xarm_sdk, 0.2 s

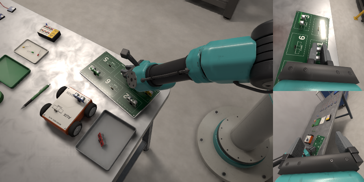R 548 -321 280, 98 6 -20, -7 -83 -56, 94. L 709 -56 58, 55 -57 -61, -72 -70 0, 14. Camera 706 459 783, -3 -51 -86, -100 6 0
right.set_servo_cartesian([548.1, -321.3, 279.6, -110.2, -53.7, -70.2])
right.set_gripper_position(850)
left.set_servo_cartesian([709.0, -55.9, 58.2, 179.8, -52.3, -45.7])
left.set_gripper_position(130)

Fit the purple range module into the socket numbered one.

left.set_servo_cartesian([708.2, -56.5, 57.2, 179.8, -52.2, -45.7])
left.set_gripper_position(2)
